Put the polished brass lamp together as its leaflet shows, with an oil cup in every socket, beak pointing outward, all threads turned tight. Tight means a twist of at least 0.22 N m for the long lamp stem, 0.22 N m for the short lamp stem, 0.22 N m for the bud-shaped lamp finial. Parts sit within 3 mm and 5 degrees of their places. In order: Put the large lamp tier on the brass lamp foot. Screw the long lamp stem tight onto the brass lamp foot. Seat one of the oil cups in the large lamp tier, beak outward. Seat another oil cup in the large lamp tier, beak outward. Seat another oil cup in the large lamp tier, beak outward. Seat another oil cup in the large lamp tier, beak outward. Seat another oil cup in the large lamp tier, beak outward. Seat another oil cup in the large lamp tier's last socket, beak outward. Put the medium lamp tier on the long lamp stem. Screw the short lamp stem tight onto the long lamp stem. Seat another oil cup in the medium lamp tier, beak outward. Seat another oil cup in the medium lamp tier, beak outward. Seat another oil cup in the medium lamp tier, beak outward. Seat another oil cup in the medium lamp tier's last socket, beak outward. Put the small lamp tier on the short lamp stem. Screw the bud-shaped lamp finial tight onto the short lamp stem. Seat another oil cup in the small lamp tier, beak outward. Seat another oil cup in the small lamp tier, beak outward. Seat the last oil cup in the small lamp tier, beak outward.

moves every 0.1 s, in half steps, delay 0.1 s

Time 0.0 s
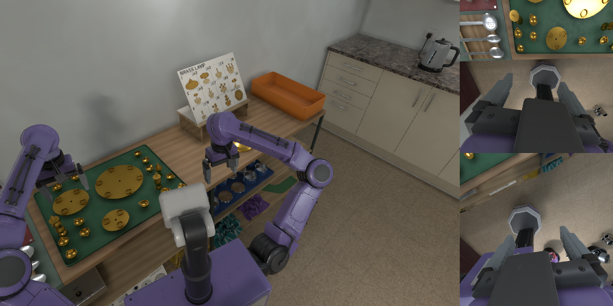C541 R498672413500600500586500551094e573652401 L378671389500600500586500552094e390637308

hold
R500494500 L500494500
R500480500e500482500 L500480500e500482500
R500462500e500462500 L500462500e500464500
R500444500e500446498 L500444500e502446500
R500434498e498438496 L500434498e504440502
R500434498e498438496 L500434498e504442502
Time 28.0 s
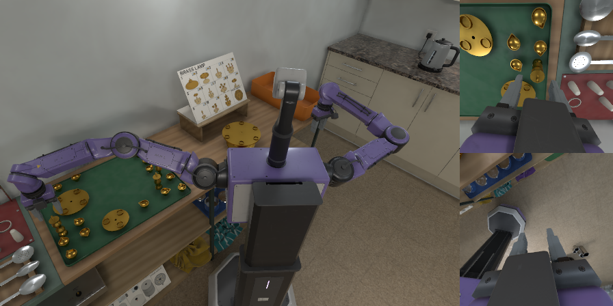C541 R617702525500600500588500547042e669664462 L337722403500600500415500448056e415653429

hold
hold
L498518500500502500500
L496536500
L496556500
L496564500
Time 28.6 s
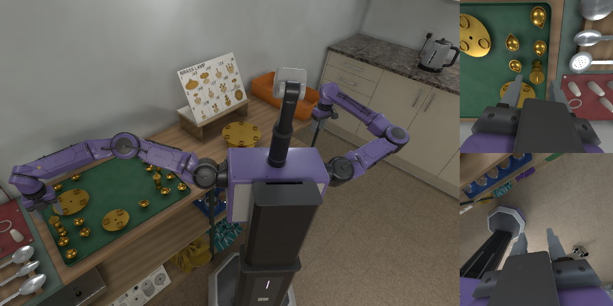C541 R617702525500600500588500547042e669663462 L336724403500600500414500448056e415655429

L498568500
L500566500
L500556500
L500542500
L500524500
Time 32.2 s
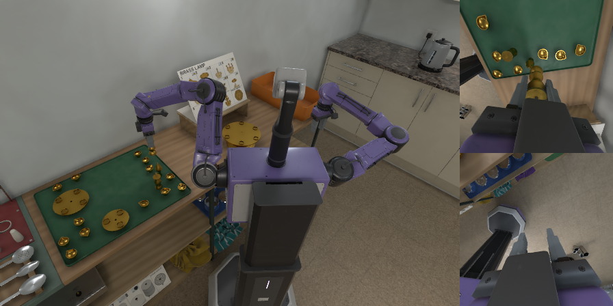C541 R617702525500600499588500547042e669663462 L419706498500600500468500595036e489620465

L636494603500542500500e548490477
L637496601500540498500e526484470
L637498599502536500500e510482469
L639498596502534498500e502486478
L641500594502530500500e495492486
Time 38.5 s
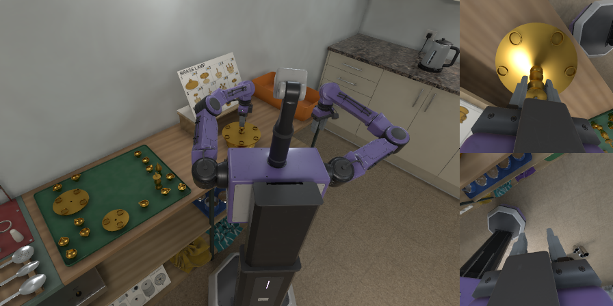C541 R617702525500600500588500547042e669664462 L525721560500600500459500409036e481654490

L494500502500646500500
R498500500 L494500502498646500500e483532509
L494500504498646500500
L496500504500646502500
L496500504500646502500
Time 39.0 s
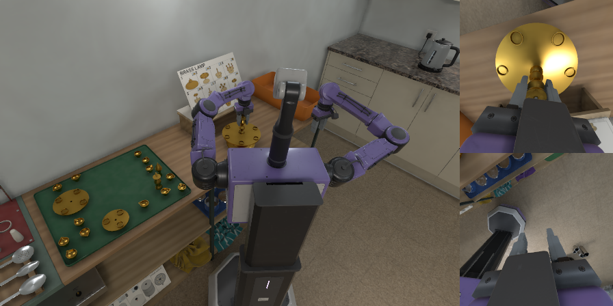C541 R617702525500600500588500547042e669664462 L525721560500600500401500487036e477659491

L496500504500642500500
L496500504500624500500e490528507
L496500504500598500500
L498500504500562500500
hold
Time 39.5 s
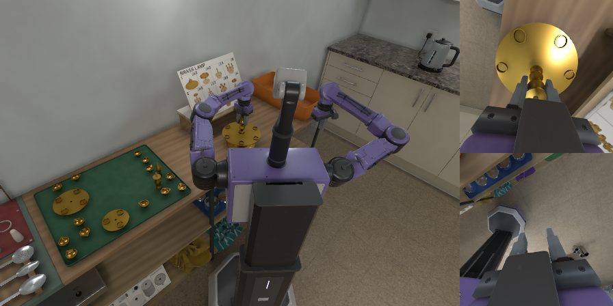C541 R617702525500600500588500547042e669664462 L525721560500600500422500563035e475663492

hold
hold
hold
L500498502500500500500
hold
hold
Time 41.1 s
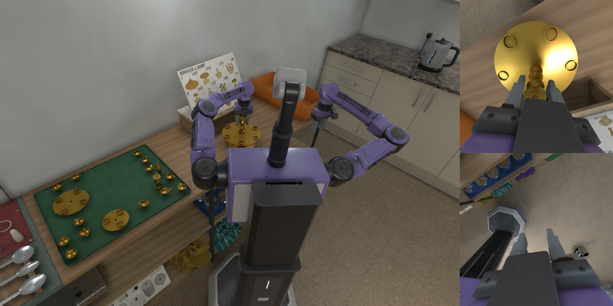C541 R617702525500600499588500547042e669664462 L525722561500600500406500466045e479657491

L500498498500356500500e514478495
L500500498500356500500
L500498500500356498500
L500500500500354500500
L500498500500354500500
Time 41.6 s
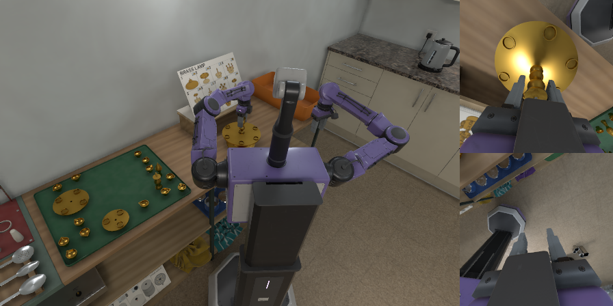C541 R617702525500600500588500547042e669663462 L525722560500600500468500405045e481654490

L500500500500354500500
L500498500500356500500e521482490
L500500498500356500500
L500500500500356500500
L498500500500356500500
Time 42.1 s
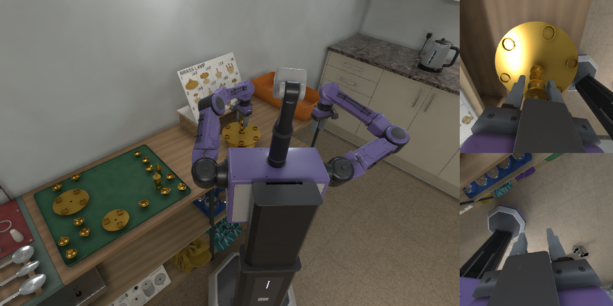C541 R617702525500600499588500547042e669664462 L525722560500600500563500423045e486649488

L500498500502356500500
L500498500502354500500
L500498498502354500500e525484490
L498500498500354498500
L498500500500356498500
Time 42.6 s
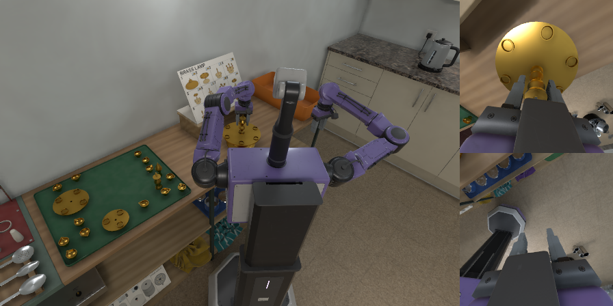C541 R617702525500600500588500547042e669664462 L525722560500600500599500512045e492645486

L500500500500356500500
L500500500500360500500
L500498500500378500500
L500498500502402500500
L498500500500434500500
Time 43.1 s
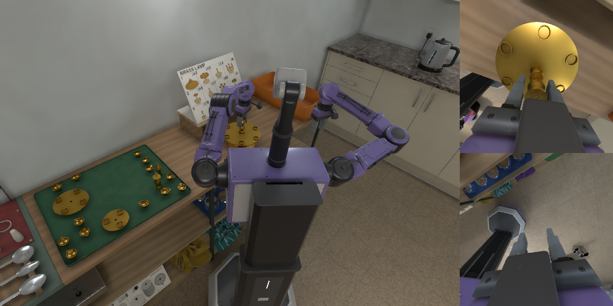C541 R617702525500600499588500547042e669664462 L525722560500600500542500591045e498644484

L500500500500462500485
L500500500500502500500
L500500500500538500500
L500500498500582500500
L500500498500614500500
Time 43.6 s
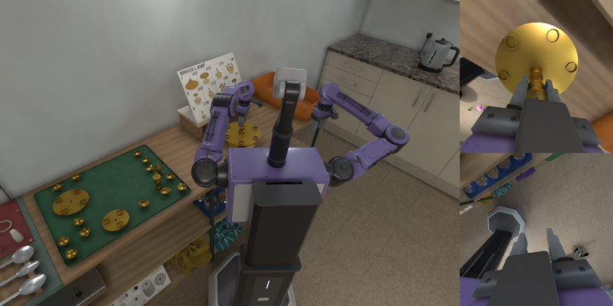C541 R617702525500600499588500547042e669664462 L525722561500600500544500590035e498644484

L500500498500636500493e467506510
L500500498500644500504
L500500498500646500500
L500500498500648500500
L498500498500648500500
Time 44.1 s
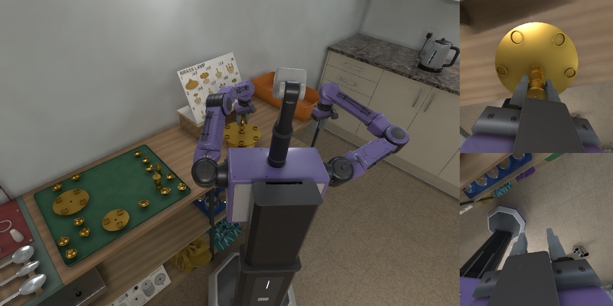C541 R617702525500600499588500547042e669664462 L525722561500600501599500515035e492645486

L498500498500648500500
L498500498500646500500e467518512
L498500498500646500500
L498500498500646500500
L498500498500648500500
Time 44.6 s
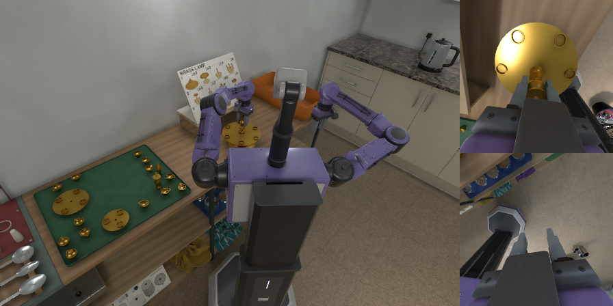C541 R617702525500600499588500547042e669664462 L525722561500600500572500431035e488648487

L496500498500648500500
L496500498500648500500e473524512
L496500498500648500500
L496500498500646500500
L496500500500646500500
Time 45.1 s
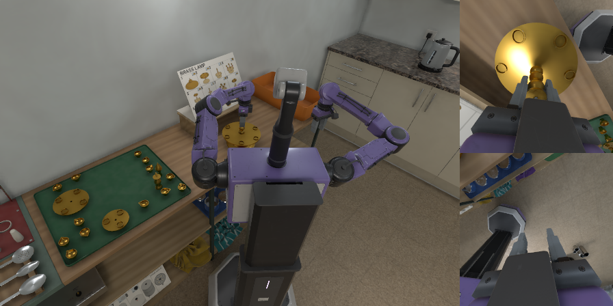C541 R617702525500600500588500547042e669664462 L525722560500600500478500402035e482652489

L496500500500646500500e481530511
L496500500500648500500
L496500500500646500500
L496500502500646502500
L496500502500646502500e488528507
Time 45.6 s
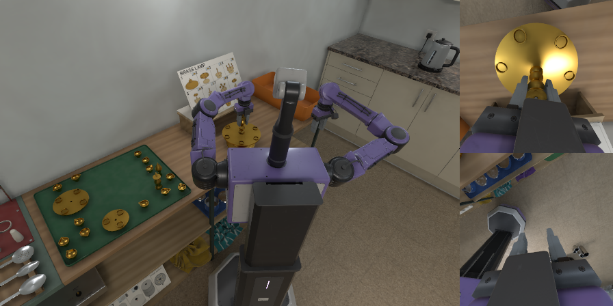C541 R617702525500600500588500547042e669664462 L525722560500600500403500477035e478658491

L496500502500646502500
L498500502500642502500
L498500502500624500500
L498500502500598500500
L498500502500562500500e496520506
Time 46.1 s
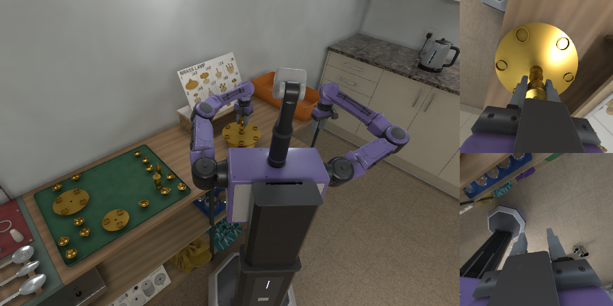C541 R617702525500600500588500547042e669664462 L525722560500600500422500563035e476662492

hold
hold
hold
L500500502500500500500
hold
L500500502500488500511
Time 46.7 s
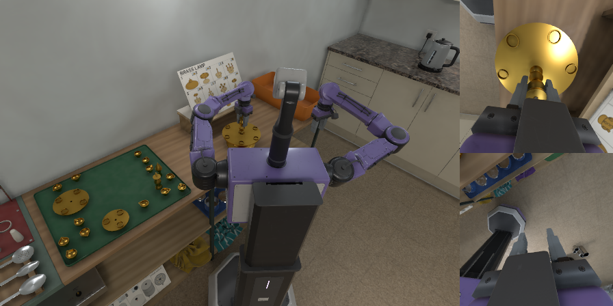C541 R617702525500600500588500547042e669664462 L525722560500600500432500573035e475664492

L500500500500466500500
L500500500500434500500
L502500498500400500500
L500500498500374500500
L500498500500360500500
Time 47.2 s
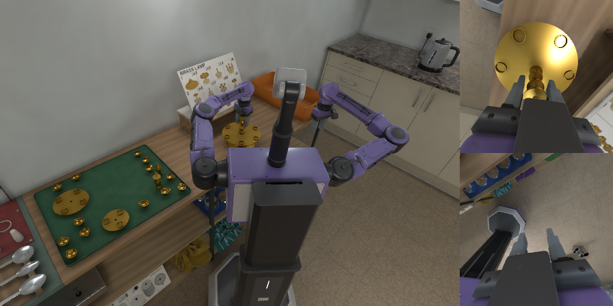C541 R617702525500600499588500547042e669664462 L525722560500600500410500544046e477661492

L500500500500356498500e510476495
L500500500500356498500
L500500500500356500500
L498500500500356500500
L500498500500356500500e516476493
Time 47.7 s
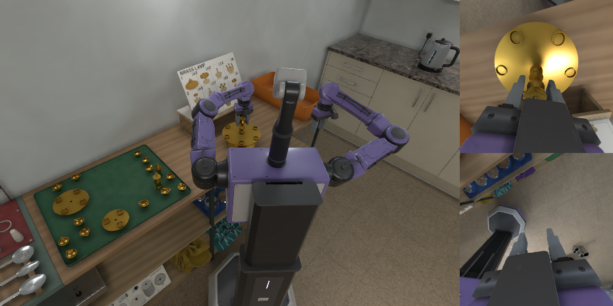C541 R617702525500600499588500547042e669664462 L525722560500600499414500448046e479656491

L500498500500356500500
L500498500500354500500
L500500500500354500500
L500500500500354500500
L500500498500356500500e520480493
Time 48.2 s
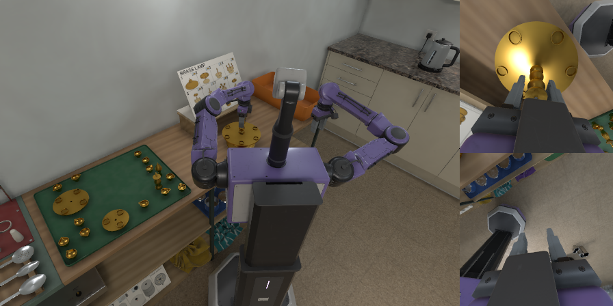C541 R617702525500600499588500547042e669664462 L525722560500600500498500400046e484651489

L500500500500356500500
L498498500500356500500
L498500500500356500500
L498498500500356500500
L500498500500356500500
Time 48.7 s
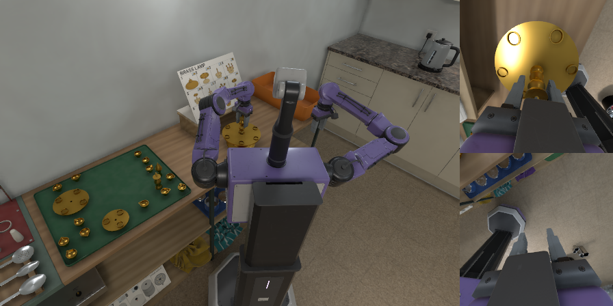C541 R617702525500600499588500547042e669664462 L525722560500600500577500437046e487648488

L500498500500354500500
L500498500500354500500e525490490
L500500498500354500500
L498500500500356500500
L498500500500356500500
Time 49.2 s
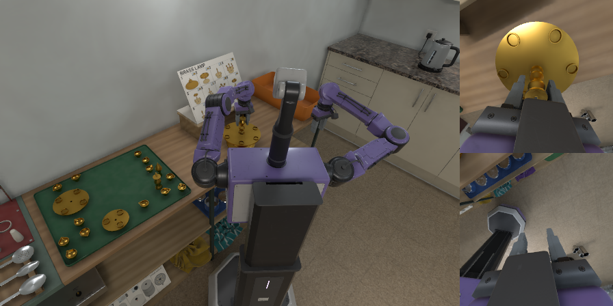C541 R617702525500600499588500547042e669664462 L525722560500600500591500541046e494645485

L500500500502368500500
L500500500502388500500
L500500500500418500500
L500500500500446500500
L500500500500482500485
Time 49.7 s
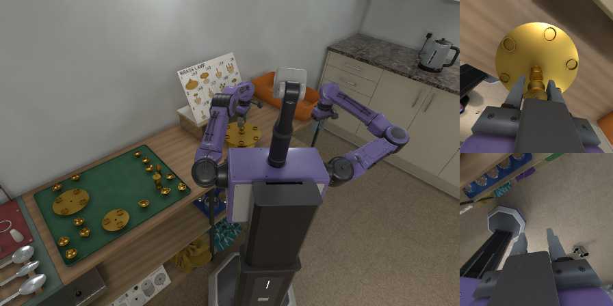C541 R617702525500600500588500547042e669664462 L525722560500600500537500593046e499644484

L500500500500520500500
L500500500500562500493
L500500498500600500500
L500500498500626500500
L500500498500640500500e465506511
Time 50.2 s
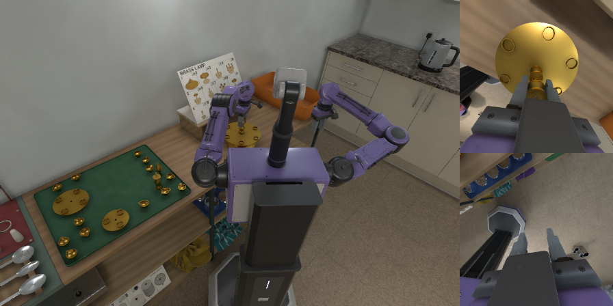C541 R617702525500600499588500547042e669664462 L525722560500600500551500586035e498644484

L500500498500644500500
L500500498500646500500
L498500498500648500500
L498500498498648500500
L498500498498648500500
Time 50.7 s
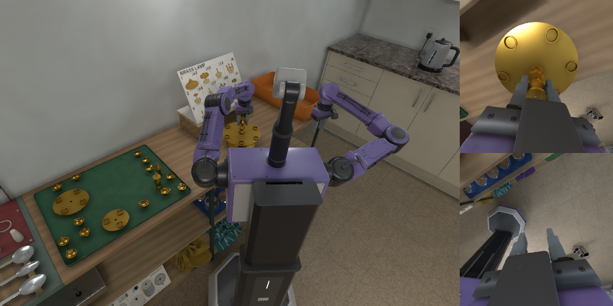C541 R617702525500600499588500547042e669664462 L525722561500600501600500494035e490646486

L498500498500646500500
L498500498500646500500e467518510
L498500498500646500500
L498500498500646500500
L496500498500646500500
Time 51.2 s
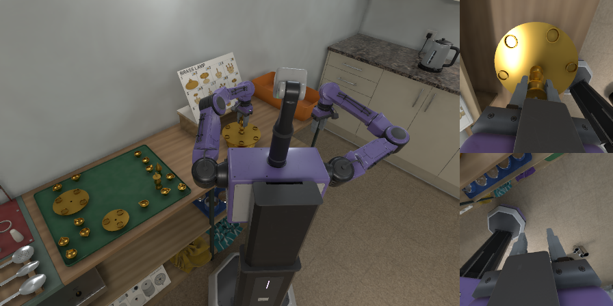C541 R617702525500600499588500547042e669664462 L525722560500600500556500417035e486649488

L496500498500646500500
L496500498500648500500e473526510
L496500500500648500500
L496500500500646500500
L496500500500646500500
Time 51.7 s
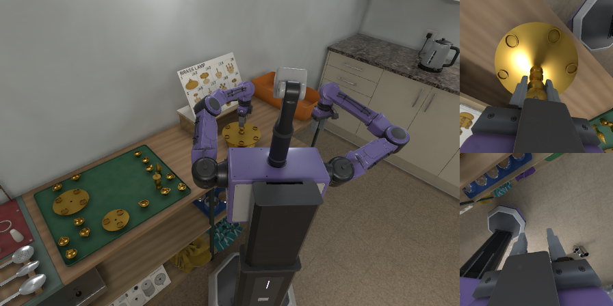C541 R617702525500600499588500547042e669664462 L525722560500600500459500409035e481653490

L496500500498646500500
L496500500498646500500e485532509
L496500500498646500500
L498500502500646500500
L498500502500646500500
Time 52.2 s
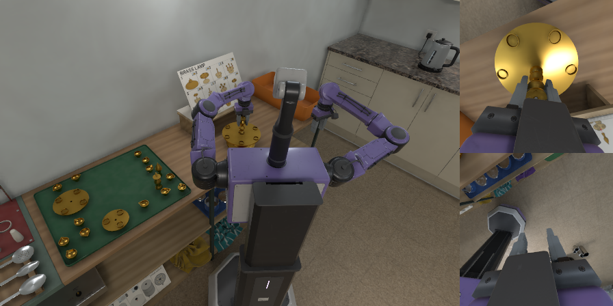C541 R617702525500600500588500547042e669664462 L525722560500600499400500497035e477660492

L498500502500634500500e490528505
L498500502500612500500
L498500502500580500500
L498500502500546500500
hold
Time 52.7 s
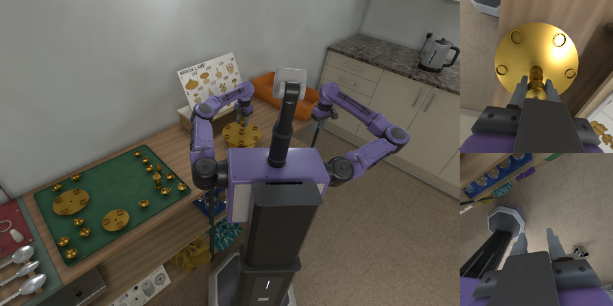C541 R617702525500600500588500547042e669664462 L525722560500600500426500567035e476664492

hold
hold
hold
L500500500500500500500
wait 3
L500500500500476500511
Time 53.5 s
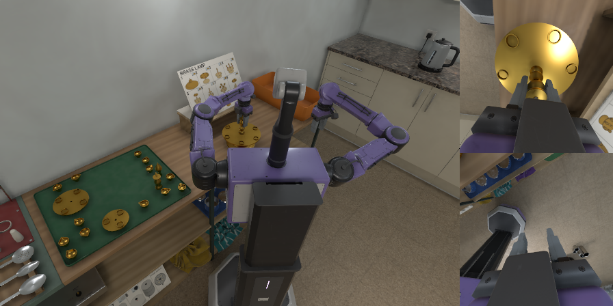C541 R617702525500600500588500547042e669664462 L525722560500600500433500574035e476664492

L500500502500450500500
L500500500500412500500
L500500500500386500500
L500498498500366500500e508478495
L500500498500358500500
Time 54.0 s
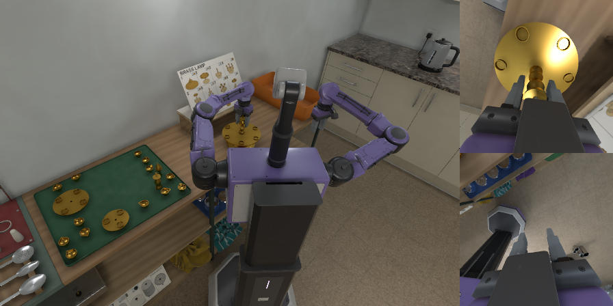C541 R617702525500600499588500547042e669664462 L525722560500600500406500535046e477660492

L500498500500356500500
L500500500500356500500
L500498500502356500500
L500500500502356500500e514476493
L500500500500356500500
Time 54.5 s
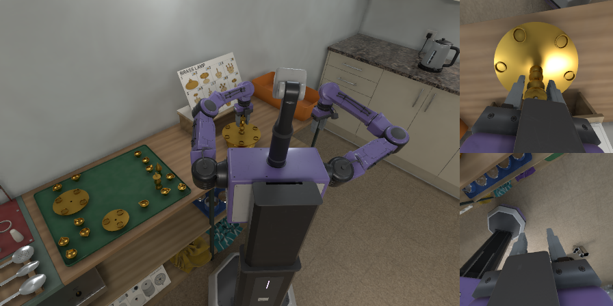C541 R617702525500600499588500547042e669664462 L525722560500600500420500440046e480655490

L498498500500354500500
L498498500500354500500
L500498500500354500500
L500500498500356500500
L500500500500356500500e520484493
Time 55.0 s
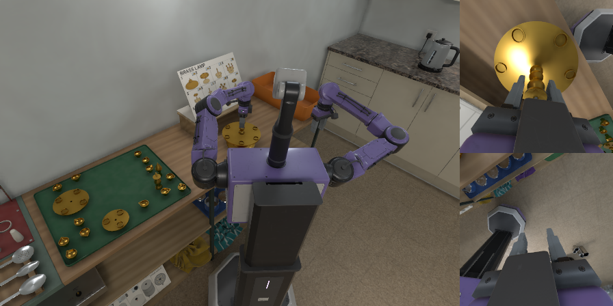C541 R617702525500600499588500547042e669664462 L525722560500600500498500400046e483651489

L498500500500356500500
L500500500500356500500
L498500500500356500500
L500498500500356500500
L500498498500354500500
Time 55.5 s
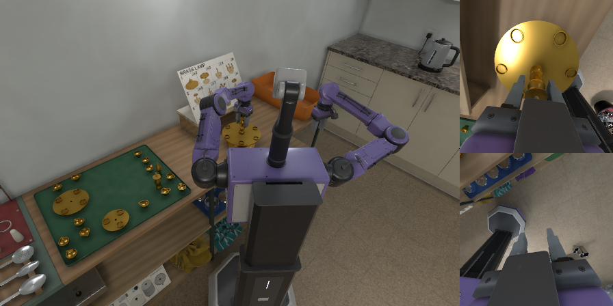C541 R617702525500600499588500547042e669664462 L525722560500600500588500453046e489647487

L500498498500354500500
L500500498502354500500
L500500500502356500500
L500500500502356500500e526492492
L500500500500360500500
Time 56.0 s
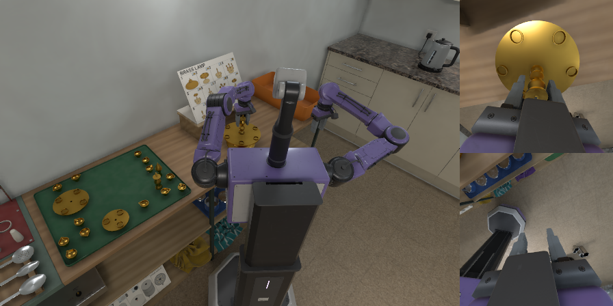C541 R617702525500600499588500547042e669664462 L525722560500600500587500550046e496644485

L500498500500378498500
L500500500500402498500
L498498500500432500500
L500500500500462500484
L500500500500502500500
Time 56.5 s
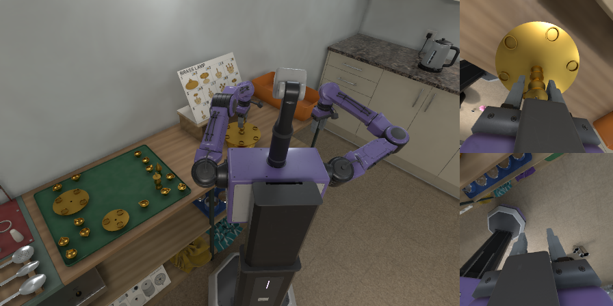C541 R617702525500600500588500547042e669664462 L525722560500600500531500595046e499644484

L500500500500540500500
L498500498500582500500
L498500498500614500500
L498500498500636500492
L498500498500646500500
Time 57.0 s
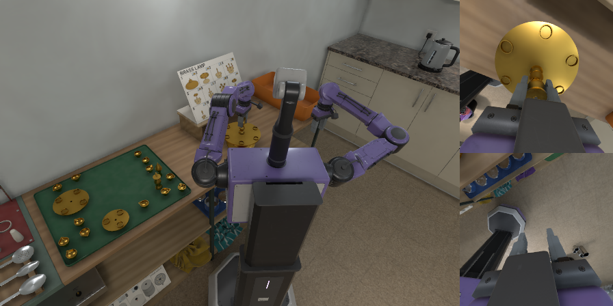C541 R617702525500600499588500547042e669664462 L525722560500600500558500581036e497644484

L498500498500648500500
L500500498500648500500e465512513
L500500498500648500500
L500500498500648500500
L500500498500648500500
